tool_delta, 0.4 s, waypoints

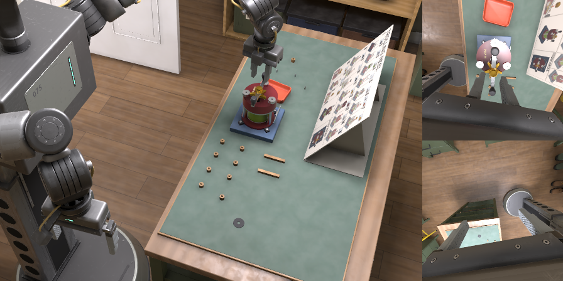R -233 960 570, 0 100 0, -96 0 27, 110. L 169 1170 1278, 0 100 1, 86 0 -51, 33. Base. Camera 1418, 1 76 65, 100 -2 0

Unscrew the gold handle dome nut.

R500500500 L494503548 B500500500
